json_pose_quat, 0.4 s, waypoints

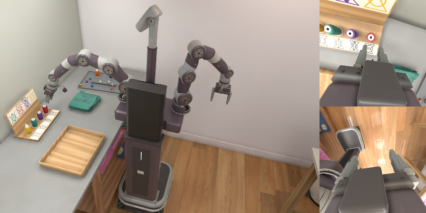R 168 -426 280, 0 0 -100, 0 -100 0, 94. L -27 744 138, -6 35 -93, 100 8 -3, 34. Base. Camera -1284 -294 1316, 76 14 -63, 24 -97 7
{"right": {"position": [0.168, -0.426, 0.280], "rotation": [0.001, 1.000, 0.000, 0.000], "gripper": 0.094}, "left": {"position": [-0.027, 0.744, 0.138], "rotation": [0.143, -0.671, -0.719, -0.111], "gripper": 0.034}, "base": [0.000, 0.000, 0.000]}

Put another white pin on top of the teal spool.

{"right": {"rotation": [0.000, 1.000, 0.000, -0.001]}, "left": {"position": [0.122, 0.715, 0.137], "rotation": [0.116, -0.758, -0.630, -0.121]}}
